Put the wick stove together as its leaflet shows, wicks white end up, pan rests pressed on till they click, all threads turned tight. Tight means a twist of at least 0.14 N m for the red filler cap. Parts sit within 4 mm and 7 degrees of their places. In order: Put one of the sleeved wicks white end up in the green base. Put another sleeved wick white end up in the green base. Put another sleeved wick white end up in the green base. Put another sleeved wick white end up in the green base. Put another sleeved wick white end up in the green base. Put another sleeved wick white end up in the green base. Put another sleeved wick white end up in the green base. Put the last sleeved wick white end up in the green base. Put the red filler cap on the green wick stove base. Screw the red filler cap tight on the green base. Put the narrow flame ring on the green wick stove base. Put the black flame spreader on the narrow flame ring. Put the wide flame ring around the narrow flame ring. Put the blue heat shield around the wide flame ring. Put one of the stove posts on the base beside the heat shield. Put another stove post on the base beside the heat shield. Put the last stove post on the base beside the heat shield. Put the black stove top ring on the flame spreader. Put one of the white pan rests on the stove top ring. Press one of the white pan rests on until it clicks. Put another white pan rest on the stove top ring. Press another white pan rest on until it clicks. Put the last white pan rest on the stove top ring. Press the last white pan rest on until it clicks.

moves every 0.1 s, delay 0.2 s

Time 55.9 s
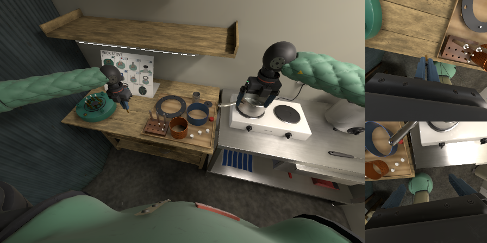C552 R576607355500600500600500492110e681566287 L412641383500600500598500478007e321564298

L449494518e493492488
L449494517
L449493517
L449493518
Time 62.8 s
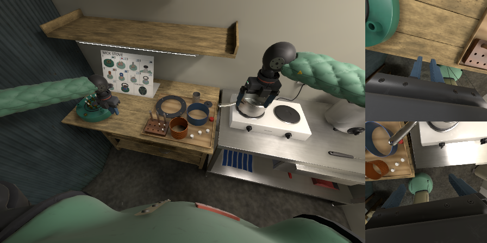C552 R576607355500600500600500492110e681566287 L403656382500600500598500478021e319567293

L553508492
L552508493
L554508492
L553508492e529519535
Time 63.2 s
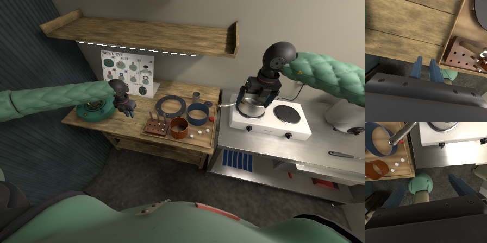C552 R576607355500600500600500492110e681566287 L428660379500600500598500478021e327573305

L552507492e530518534
L552507492e532519533
L549508492e533519531
L543507493
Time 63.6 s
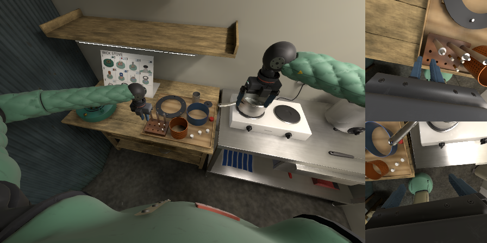C552 R575607355500600500600500492110e681566287 L447664376500600500598500478021e338580319

L531504495
L518501497
L508500498
hold
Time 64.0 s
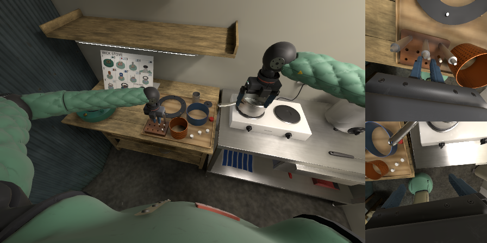C552 R575607355500600500600500492110e680566286 L461666374500600500598500478021e347586326

hold
hold
hold
hold
L499499499
